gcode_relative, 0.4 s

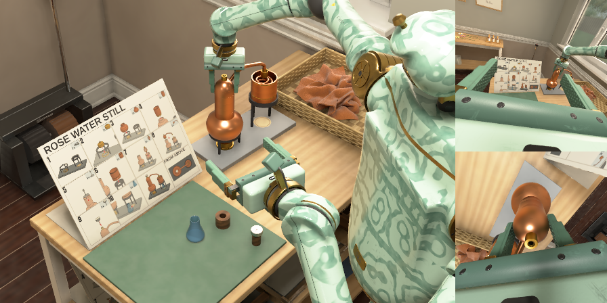R 275 -698 232, 1 2 -100, 97 -25 0, 56. L 396 -43 544, 31 -95 -7, -95 -31 2, 110. Base. Camera 626 830 1319, -18 -74 -65, -97 23 0

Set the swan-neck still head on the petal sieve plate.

T1 G91 G1 X0.0 Y0.1 Z-0.9 A-0.2 B-0.1 C0.0 S72.7
